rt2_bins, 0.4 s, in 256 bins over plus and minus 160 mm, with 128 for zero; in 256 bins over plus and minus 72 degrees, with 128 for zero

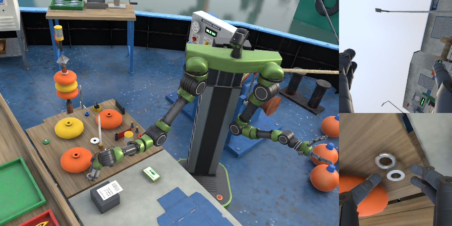R 463 -763 834, 7 -41 -91, 98 17 0, 50, tips 0 -34 146, 12 33 147, -12 33 147. L 402 522 1099, 59 55 59, 43 40 -81, 126, tips 0 75 145, 12 -74 147, -12 -74 147. Base. Camera 1528 -447 2178, -78 6 -63, -1 100 10

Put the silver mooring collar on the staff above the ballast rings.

0 128 125 122 128 128 128 154 128 128 128 128 128 128 128 128 128 128 128 128 128 128 128 0 128 128 128 128 128 128 128 128 128 128 128 128
